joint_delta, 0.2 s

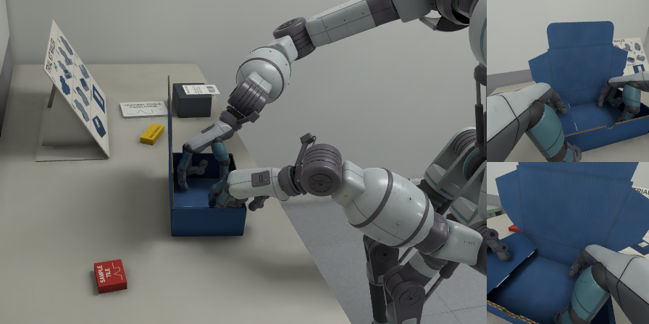R joints 71 32 -79 101 27 -56 83, 699 57 22, -1 37 -93, 100 2 0, 52, tips 22 6 153, 22 103 154, 9 54 92. L joints 19 22 0 118 36 -64 24, 638 209 71, 17 -47 -87, -99 -8 -15, 51, tips 21 -9 153, 23 -106 155, 8 -54 93. Torso joints 509. Base. Camera 819 1204 772, -16 -85 -50, -99 13 10

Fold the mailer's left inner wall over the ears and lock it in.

R494491494479503508497497t499504501i499502501m500500499 L507500499494500495502499t500499500i499501500m500500500 T498 B500500500
